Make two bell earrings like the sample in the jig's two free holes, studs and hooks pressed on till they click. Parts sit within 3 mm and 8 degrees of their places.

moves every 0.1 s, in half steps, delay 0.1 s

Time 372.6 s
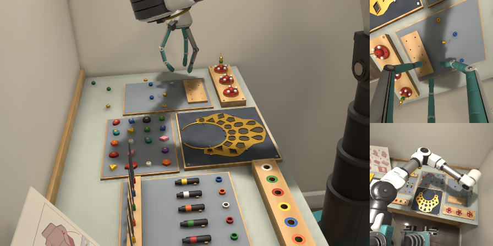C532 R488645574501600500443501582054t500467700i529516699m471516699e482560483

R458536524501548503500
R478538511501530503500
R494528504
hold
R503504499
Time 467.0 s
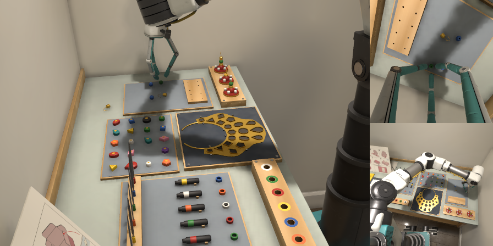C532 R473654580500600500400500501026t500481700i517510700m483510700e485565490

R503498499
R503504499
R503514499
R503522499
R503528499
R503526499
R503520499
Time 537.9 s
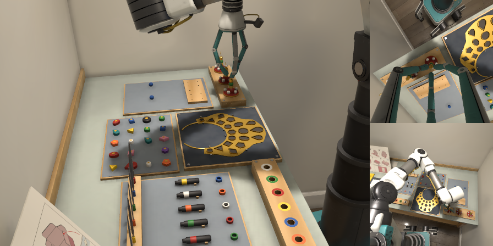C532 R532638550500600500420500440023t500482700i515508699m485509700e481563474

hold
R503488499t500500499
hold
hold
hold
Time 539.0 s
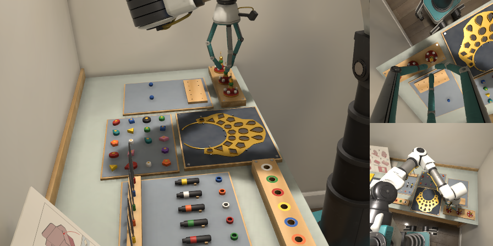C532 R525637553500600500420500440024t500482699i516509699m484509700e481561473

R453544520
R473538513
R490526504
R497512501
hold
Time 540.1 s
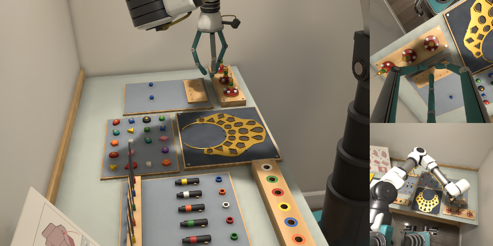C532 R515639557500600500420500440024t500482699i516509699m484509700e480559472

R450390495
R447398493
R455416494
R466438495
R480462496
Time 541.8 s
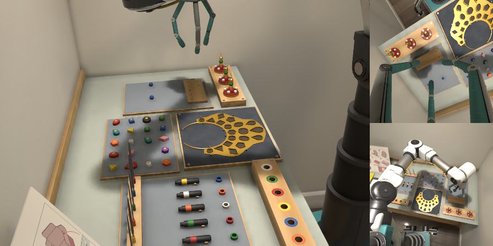C532 R504618556500600500420500440080t500454699i540523700m460523700e478549468

Rt500484500i514509500m486508500
Rt500483500i514509500m486508500
R503496499t500483500i514508500m486508500
Rt500484500i515508500m485509500
Rt500484500i515508500m485509500
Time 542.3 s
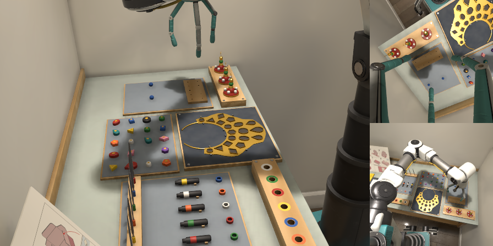C532 R504618556500600500420500440136t500425699i564537700m436537700e478549468

Rt500484500i515508500m485508500
Rt500487500i511507499m489507499
hold
Rm498501500
hold
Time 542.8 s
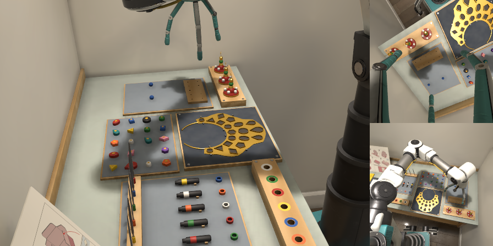C532 R504618556500600500420500440175t500403699i583548699m417548699e478549468

Ri501500500
hold
hold
hold
hold
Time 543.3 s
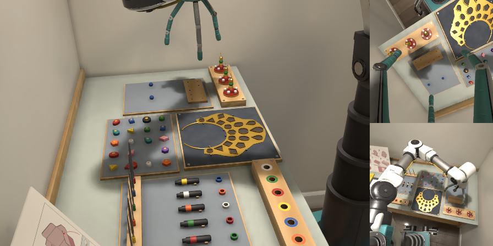C532 R504618556500600500420500440175t500403699i584548699m417548699e478549468

hold
hold
hold
hold
hold
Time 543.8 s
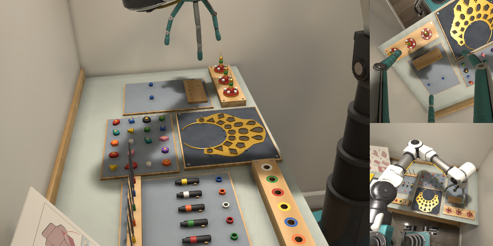C532 R504618556500600500420500440175t500403699i584548699m417548699e478549468

done
